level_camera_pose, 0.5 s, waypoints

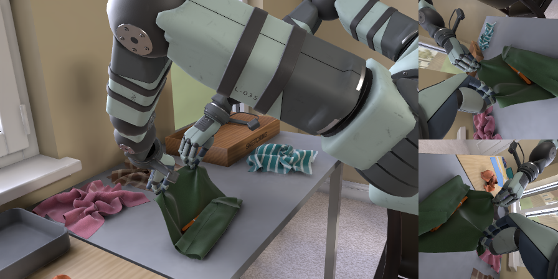R -51 364 877, -26 95 16, -66 -6 -75, 0, tips 13 37 102, 17 48 105, 4 47 104, -11 44 102. L -124 369 746, -24 96 17, -43 6 -90, 0, tips 12 -40 102, 18 -49 106, 3 -45 104, -11 -42 102. Base. Camera 1223, -1 33 94, 100 4 0
R487591469474595516434494425000t500500500i500500500m500500500r500500500 L469592437476596517457506410000t500500500i500500500m500500500r500500500 B500500500

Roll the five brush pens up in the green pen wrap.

R488588469474595517434495425000t502515493i501489495m500496498 L470589436t502496499i499508497m501501500r500499500
